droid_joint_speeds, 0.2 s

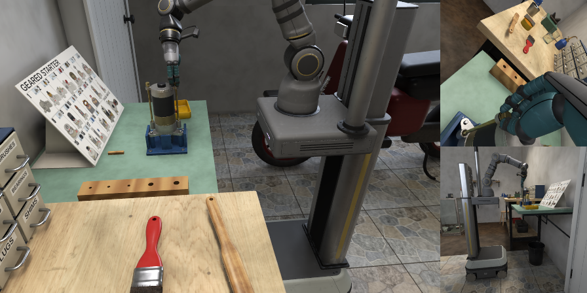R joints 4 19 -13 98 42 76 -115, 454 1 1043, 1 0 -100, 10 99 0, 0, tips 11 31 104, 21 46 105, 5 43 104. Torso joints 579. Base. Camera 406 919 1379, -8 -84 -53, -100 10 0

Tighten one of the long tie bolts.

[-0.24, -0.81, -0.08, 1.02, 0.15, -1.58, 1.60, 1.00, 0.000, 0.000, 0.000, 0.000, 0.000, 0.000, 0.000, 0.000, 0.000, 0.000, 0.000, 0.000, 0.00]
